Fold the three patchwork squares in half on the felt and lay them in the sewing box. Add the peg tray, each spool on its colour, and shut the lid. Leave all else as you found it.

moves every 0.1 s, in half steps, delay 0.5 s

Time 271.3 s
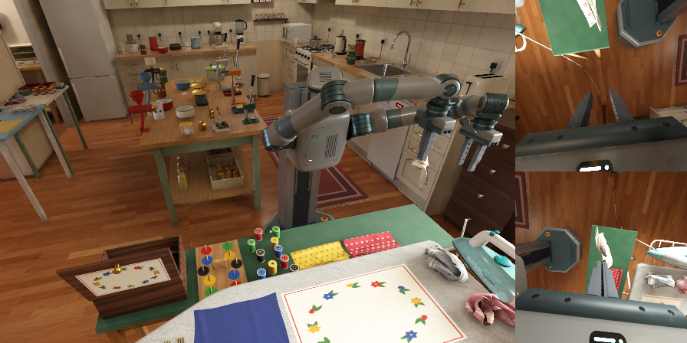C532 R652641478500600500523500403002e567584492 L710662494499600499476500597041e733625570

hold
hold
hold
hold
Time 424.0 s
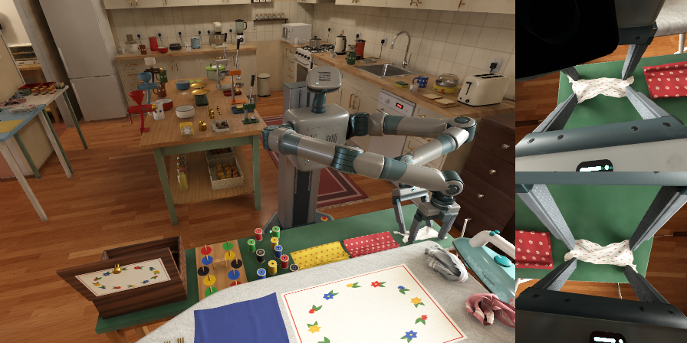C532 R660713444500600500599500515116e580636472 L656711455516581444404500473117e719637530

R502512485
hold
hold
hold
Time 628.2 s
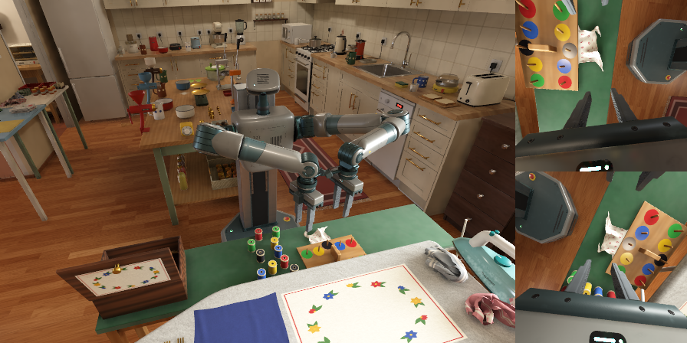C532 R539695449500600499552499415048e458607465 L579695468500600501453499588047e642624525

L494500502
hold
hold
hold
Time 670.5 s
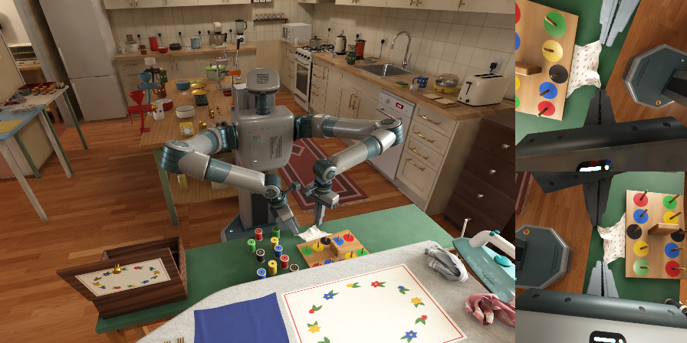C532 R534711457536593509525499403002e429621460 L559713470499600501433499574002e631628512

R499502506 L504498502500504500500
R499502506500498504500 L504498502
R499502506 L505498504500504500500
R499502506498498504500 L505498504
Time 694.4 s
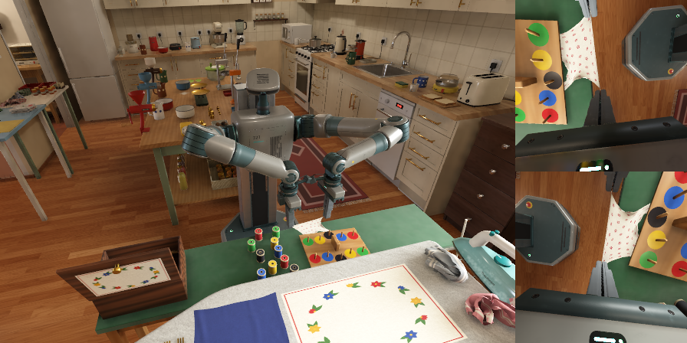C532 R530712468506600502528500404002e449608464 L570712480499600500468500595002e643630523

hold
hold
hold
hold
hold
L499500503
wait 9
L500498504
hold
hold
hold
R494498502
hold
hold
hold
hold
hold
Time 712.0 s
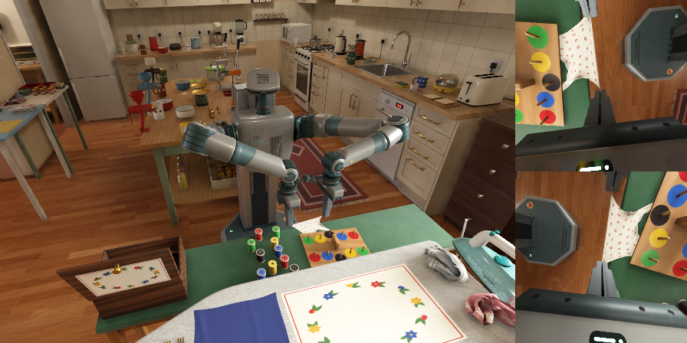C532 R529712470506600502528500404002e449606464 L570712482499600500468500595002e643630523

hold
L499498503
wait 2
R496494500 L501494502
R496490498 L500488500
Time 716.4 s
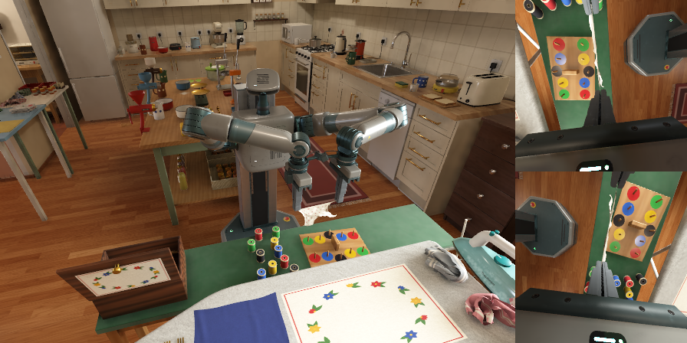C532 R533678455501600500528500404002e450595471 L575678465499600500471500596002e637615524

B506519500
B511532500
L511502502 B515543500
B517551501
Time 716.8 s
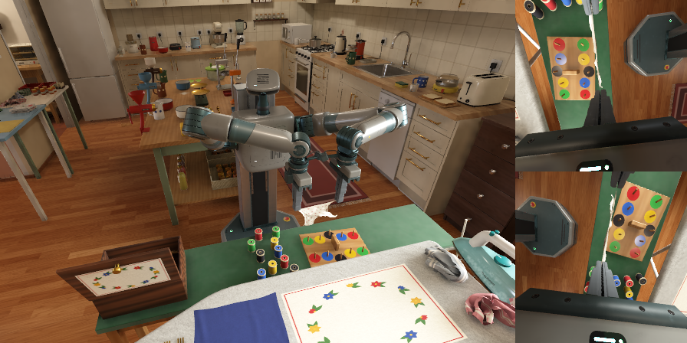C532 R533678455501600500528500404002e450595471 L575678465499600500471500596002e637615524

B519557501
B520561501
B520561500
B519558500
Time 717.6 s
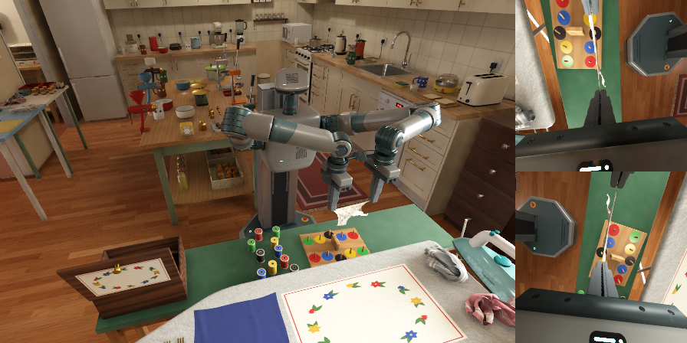C532 R569678453501600500529500404002e482595469 L611678463499600500471500596002e670615522

B504510500
hold
hold
hold
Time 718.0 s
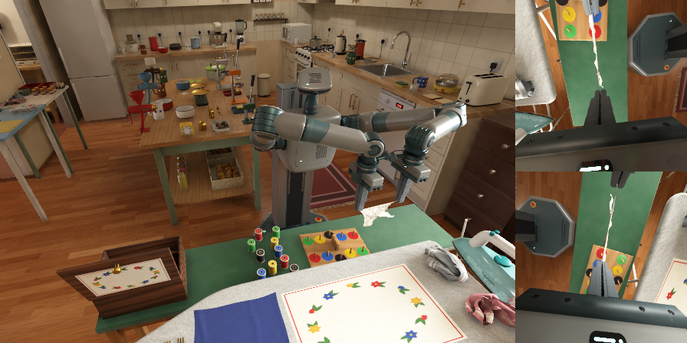C532 R592678452501600500529500404002e506595468 L635678462499600500471499596002e694615521

hold
hold
hold
hold
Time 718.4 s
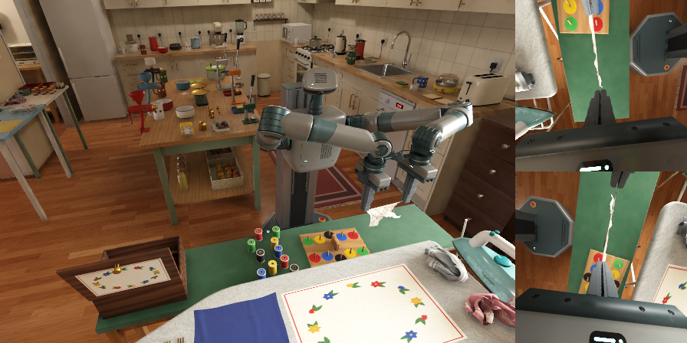C532 R596678451501600500529500404002e512595467 L638678462499600500471500596002e700615521

hold
R508498505500500500500 L508498505500500500500
R519500507 L520500509
R539500513 L540500515
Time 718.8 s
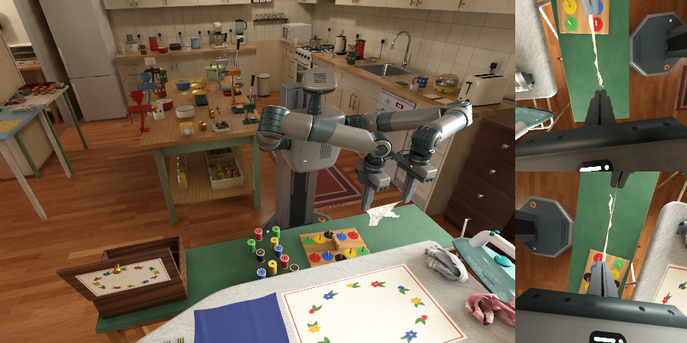C532 R596678451501600500529500404002e512595467 L638678462499600500471500596002e700615521

R555500520 L558502520
R572500523 L575502526
R584502527 L588504530e550520553
R592504529 L596506532e553518561
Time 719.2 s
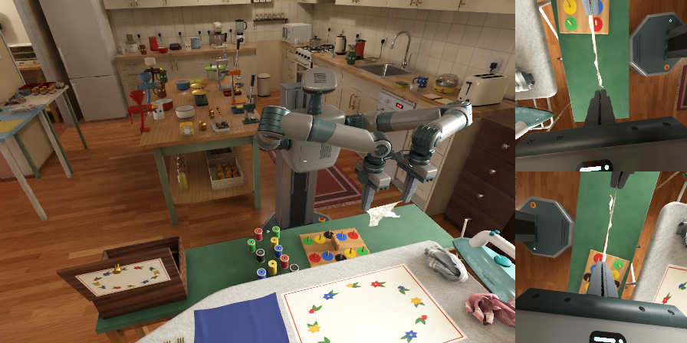C532 R597678451502600500529500404002e513595467 L638678462499600500471500596002e700615521

R594506533 L600506534
R590508530 L597508533
R582508528e587512518 L590510533
R567510524 L578512529
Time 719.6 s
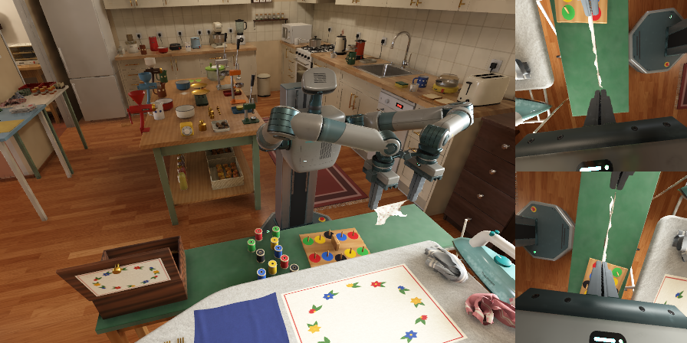C532 R606678454501600500529500404002e520596467 L648679465498600500471500596002e705617526

R552512519 L564512526
R534520516 L546520523
R520530516 L533530522
R507542519 L519542523
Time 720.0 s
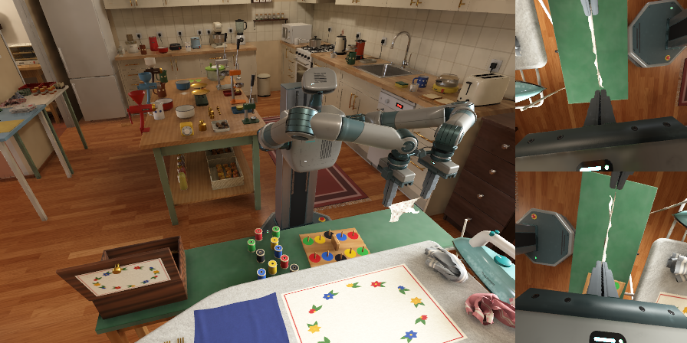C532 R621680459501600501529500404002e535597469 L663680470498600500471500596002e714620536

R499550524 L513550527e516522521
R492552531 L503550534
R486550537 L495548541
R482548547 L489544550
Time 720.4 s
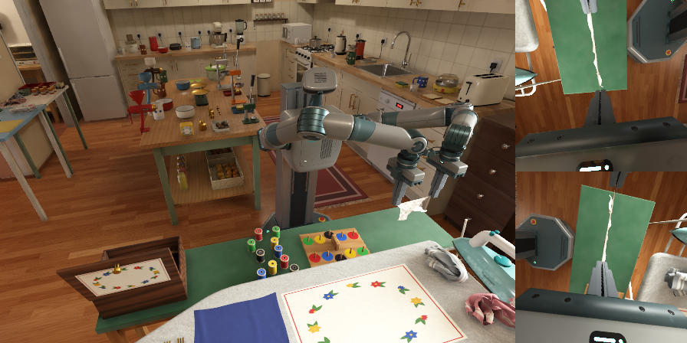C532 R631682462502600500529500404002e545599471 L673683474498600500471500596002e720624544

R479546553 L483544556
R475550558 L482548561
R476552563 L481552564
R478552562e513500506 L483552563
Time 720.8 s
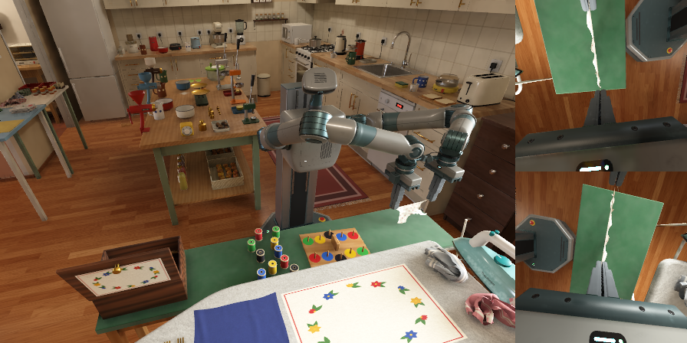C532 R631690466502600500529500404002e547601471 L675691478498600500471500596002e722628548

R478550559 L484548560
R480544551 L487542554
R480538543 L488536545
R482532535 L490530537e508512516
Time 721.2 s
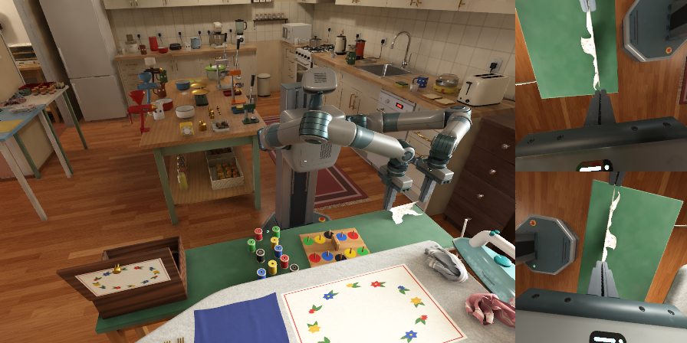C532 R629698475502600500529499404002e547602470 L672699486499600500471500596002e725631553

R484526531 L490526533e506508513
R487520525 L493520526
R490516518 L494514520
L499508513
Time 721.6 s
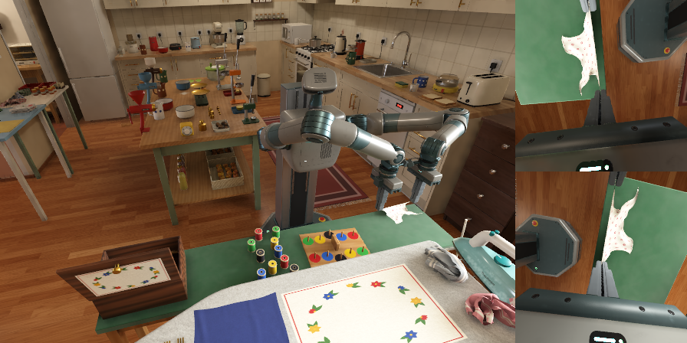C532 R626706484502600500529500404002e549601471 L670707496498600500471500596002e728636558

hold
hold
L499498503
hold
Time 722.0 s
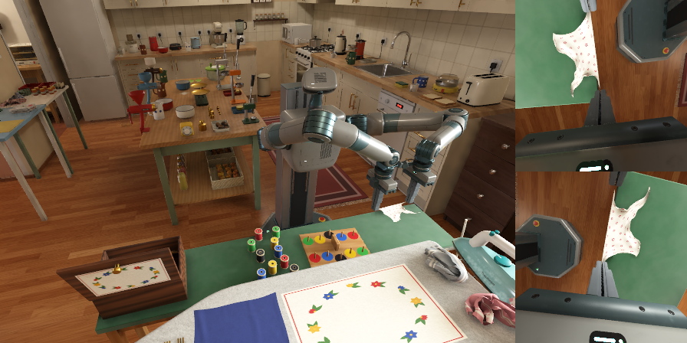C532 R625710489502600500529500404002e550602472 L668711500498600500471500596002e729637560

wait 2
R496500500 L498498501
R498500501 L497498499
R500500500
R500498500 L499498498
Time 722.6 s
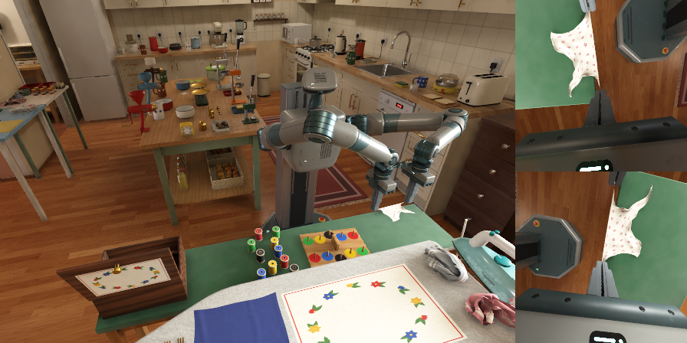C532 R625711489502600500529500404002e551602472 L668712501498600500471500596002e729638561

R500498500 L499498498
R501498502 L497498499
R501500502
L497498499
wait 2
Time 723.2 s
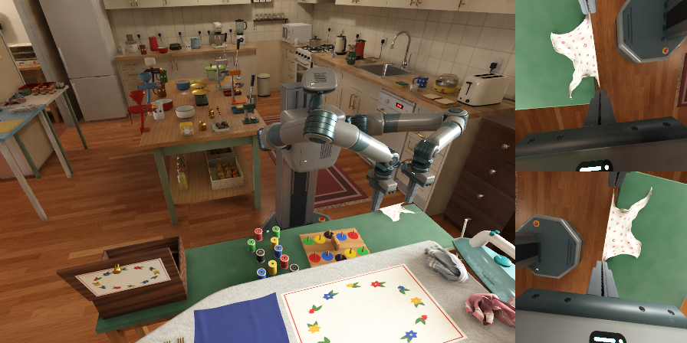C532 R625711489502600500529500404002e552602472 L668712501499600500471500596002e729638560

hold
L498498501500500500510
L498496501500500500507
L498496501500500500504
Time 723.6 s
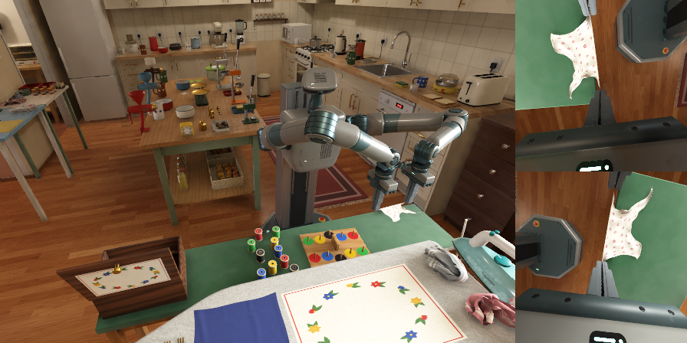C532 R626711489501600500529500404002e552602472 L668712501499600500471500596002e729638560

hold
hold
hold
L499496503499500498505
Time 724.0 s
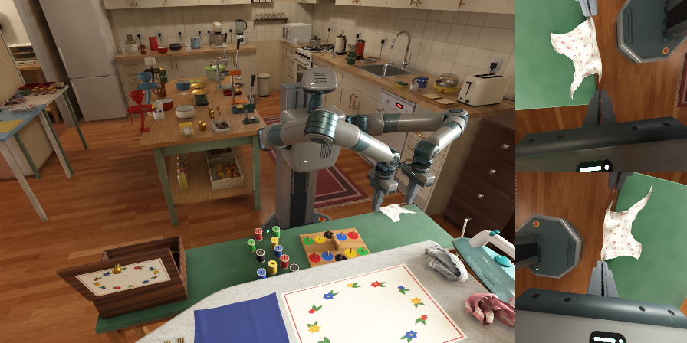C532 R626711489501600500529500404002e552602472 L668712501499600500471500596012e729638560

R498498501 L499492503
L502484503500500500505
L505474504
L507466503500500500512
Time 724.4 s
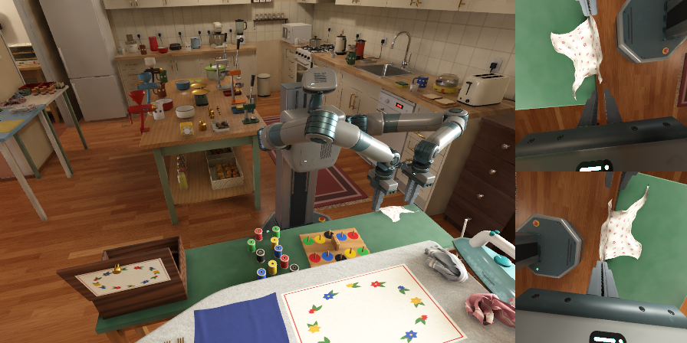C532 R626711489501600500529500404002e552602472 L668712500499600500471499596016e729638560

R498498501 L512458497500496500500
L516452488500490500515
L523446476500482500500
L526444470502476499507
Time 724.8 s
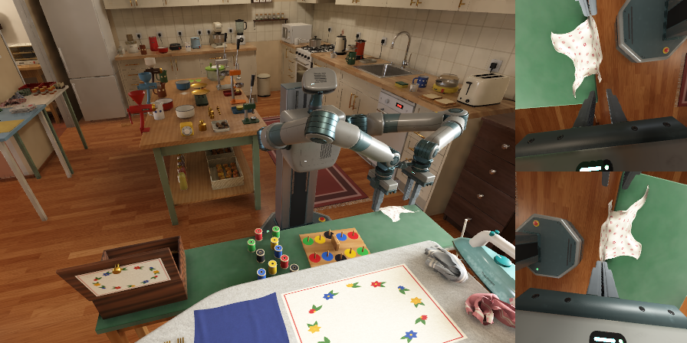C532 R626711489501600500529500404002e552602472 L668711501499600500471500596026e729638560

L523450469500476500500
L519460474499480498500
L511474484499488498500
L505486492e497490495
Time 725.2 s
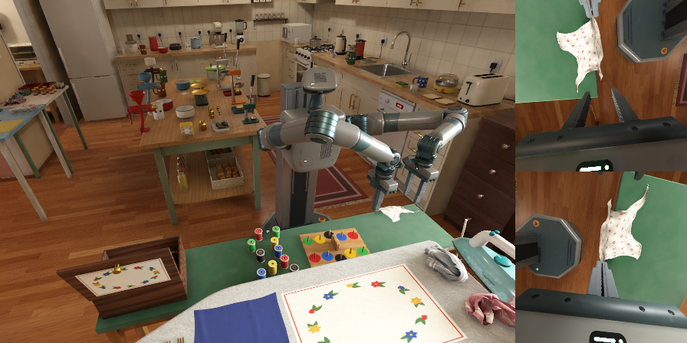C532 R626711489501600500529500404002e552602472 L670705500499600500469500595053e729636562

Le498494497
hold
hold
hold
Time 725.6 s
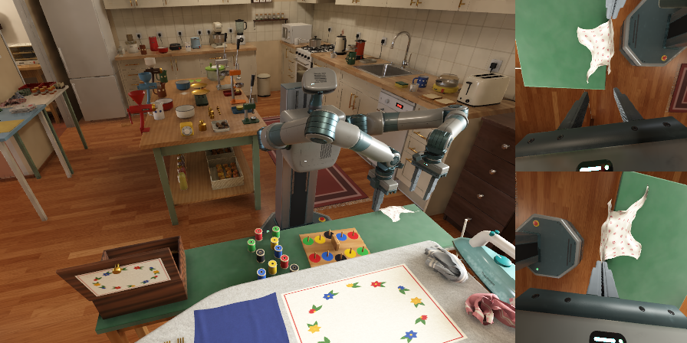C532 R626711489501600500529500404002e552602472 L674697495498600500457499590060e728633561

R498498501499500498510 L498498501500500500497
R498498501499500498514 L499500498
L501500497500502500497
R496496500500500500506 L501502494500504500492
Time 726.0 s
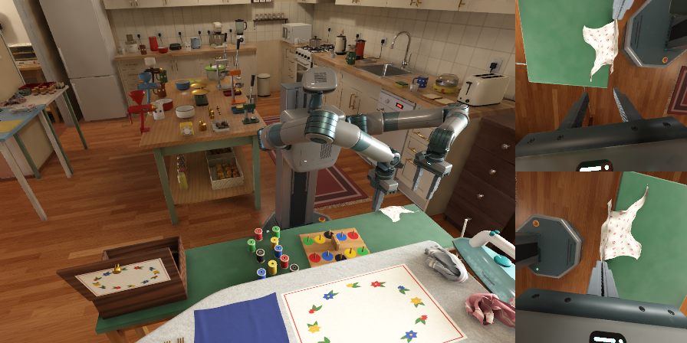C532 R626711489501600500529500404002e552602472 L675696494499600500455500589060e728632561

R493490500 L500504493500506500500
R491480501500500500504 L499504491500506500495
R490472499 L496506490500506500500
R492468498500500500503 L495508489500506500496
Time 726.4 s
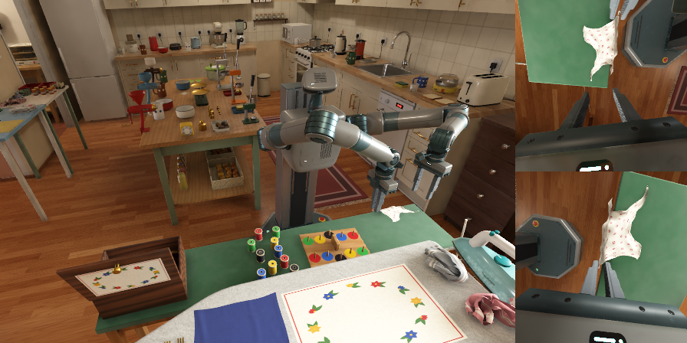C532 R626711489501600500529499404016e552602473 L675696494499600500455500589054e728632561

R496468493500496500500 L497510488499506498500
R502470485500490500500 L496512486499506498496
R511472472500480500500 L497512488500506500500
R519476462500472500503 L497512488500506500496
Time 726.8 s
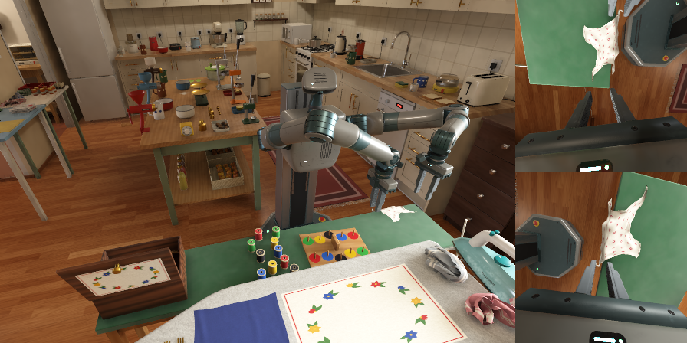C532 R625710489501600500529499404026e552602472 L675697493499600500458499591044e728632560

R522480456500466500500 L497514488500506500500
R525486453498462501500 L495514489500506500497
R528496454498458501500 L495516489500508500500
R530504455497456499500 L494518490500508500496
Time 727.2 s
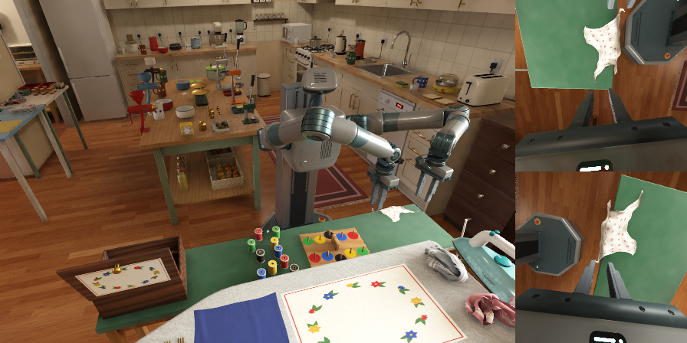C532 R625705488501600500532499405029e549600472 L675699490499600500461500592036e727633558

R534514457499454498500 L492522488500508500500
R535520459499454498503e527548490 L492522488499508498500
R530520465500460500500 L492518491497508499500e495502489
R523516473497470499500 L494514494
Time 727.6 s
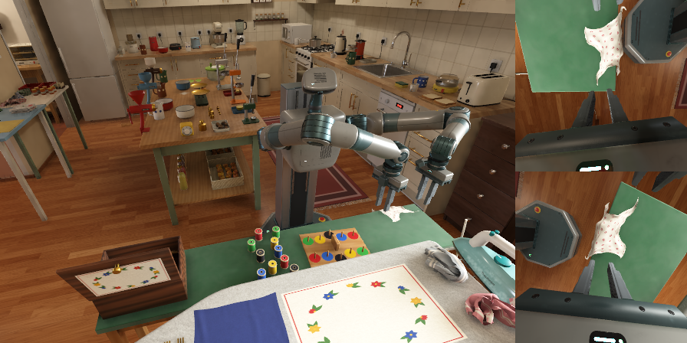C532 R629702480501600500549500413032e549604470 L675701488499600500464499593029e727634556

R514510484497482499500 L496506498500504500500
R506504494 L497500499500502500500
hold
hold
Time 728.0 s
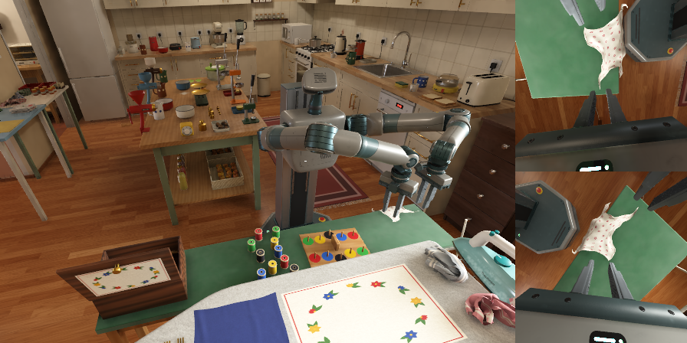C532 R635704473501600500570499428035e552611468 L674705486499600501468499595025e726635554

hold
R499504503500500500496 L497504502
R501512502500500500493 L494512502500500500503
R502520503 L492520503
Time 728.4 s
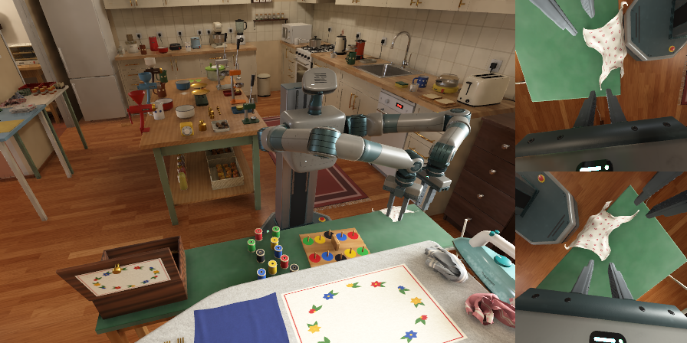C532 R638706470501600500577499436035e555615467 L674707485499600500471500596025e726635553

R502524503498500501500 L494524502
R501524502 L495524503
R499520503 L497520502
R498516501 L497516502
R498512501 L498512501
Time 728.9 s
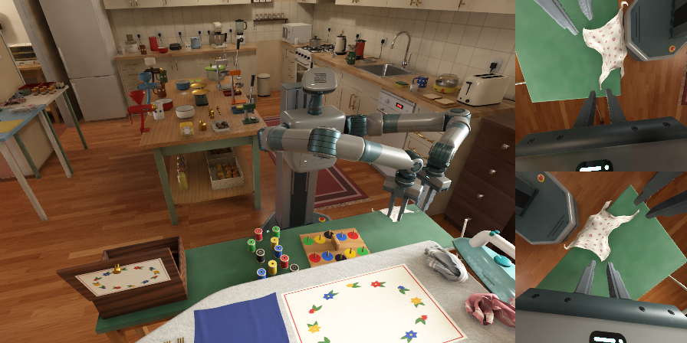C532 R638707470501600500577499436028e555615467 L674707485499600500471500596025e726635553

R498508501
hold
hold
R498498501500500500497 L497500502500500500497
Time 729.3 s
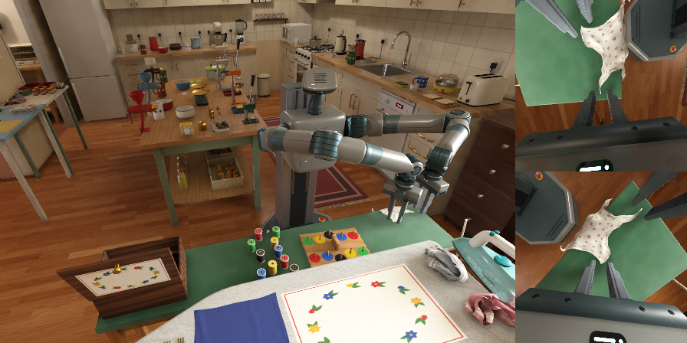C532 R639711470500600499577499436028e557617467 L673712486499600500471499596028e726637552

hold
R498498501500500500495 L497500502500500500494
hold
R498498501500500500493 L498500501500500500494
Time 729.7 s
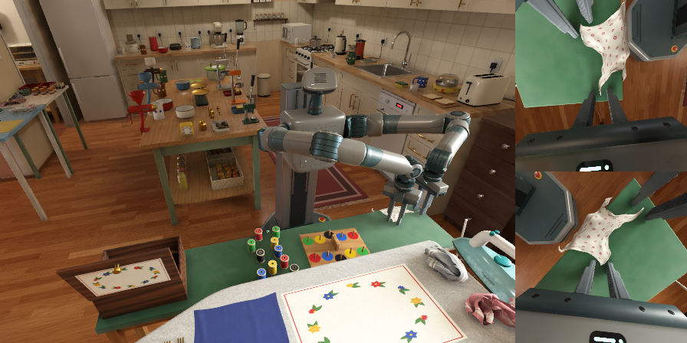C532 R639713470501600499577499436028e557618467 L673713486499600500471500596028e726638552

hold
hold
hold
R498498501499500498495 L498500501500500500495
